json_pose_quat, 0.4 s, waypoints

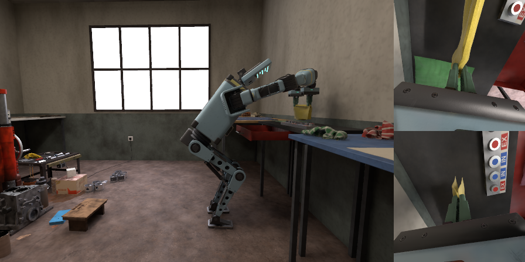R 645 -100 954, -1 0 -100, -100 1 1, 3. L 646 109 954, 0 -1 -100, -100 0 0, 7. Base. Camera -152 -1572 921, -2 99 -11, 100 2 0
{"right": {"position": [0.645, -0.100, 0.954], "rotation": [0.001, 0.703, -0.711, -0.002], "gripper": 0.003}, "left": {"position": [0.646, 0.109, 0.954], "rotation": [0.005, 0.706, -0.709, 0.004], "gripper": 0.007}, "base": [0.000, 0.000, 0.000]}

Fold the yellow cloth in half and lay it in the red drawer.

{"right": {"position": [0.631, -0.101, 0.975], "gripper": 0.000}, "left": {"position": [0.632, 0.108, 0.975], "rotation": [0.005, 0.706, -0.708, 0.003], "gripper": 0.004}}
